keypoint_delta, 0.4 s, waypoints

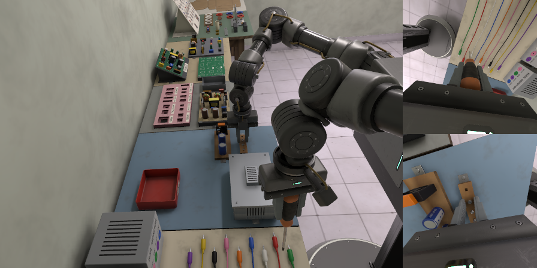R 90 760 933, 0 100 0, 100 0 -4, 20. L 124 510 386, 0 100 0, -99 0 -14, 29. Camera 782, -6 61 79, 100 10 0

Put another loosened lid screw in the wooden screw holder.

R500490499499499501499500501 L500500500529499504472499496
